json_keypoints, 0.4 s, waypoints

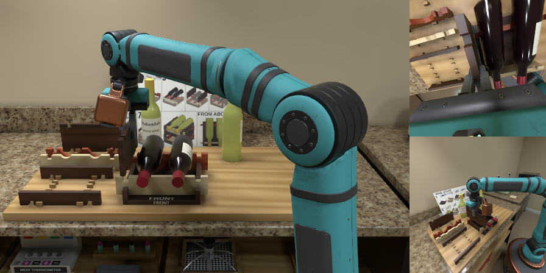R 587 345 1060, 0 0 -100, -19 -98 0, 12. Camera -464 342 1450, 92 -17 -36, -19 -98 0
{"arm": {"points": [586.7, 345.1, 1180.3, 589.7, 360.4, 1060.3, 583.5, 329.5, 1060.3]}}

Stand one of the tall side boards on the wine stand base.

{"arm": {"points": [586.7, 344.4, 1173.5, 588.7, 354.1, 1053.5, 584.9, 334.0, 1053.5]}}
